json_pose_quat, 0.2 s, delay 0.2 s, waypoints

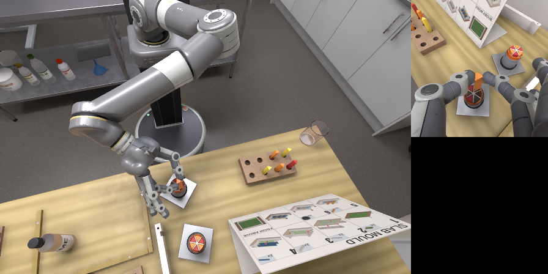R 688 -29 183, 51 59 -62, 76 -65 0, 10, tips 0 -19 176, 30 95 176, 0 15 178, -30 104 173. Camera 856 -19 770, -44 18 -88, 25 97 7
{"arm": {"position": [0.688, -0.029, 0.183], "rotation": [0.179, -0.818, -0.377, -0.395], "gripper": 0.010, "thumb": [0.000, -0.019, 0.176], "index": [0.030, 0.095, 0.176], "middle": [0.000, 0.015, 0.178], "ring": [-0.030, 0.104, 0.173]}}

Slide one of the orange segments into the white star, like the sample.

{"arm": {"position": [0.688, -0.029, 0.163], "rotation": [0.177, -0.822, -0.371, -0.395], "gripper": 0.000, "thumb": [0.000, -0.012, 0.173], "middle": [0.000, 0.003, 0.174], "ring": [-0.030, 0.108, 0.169]}}
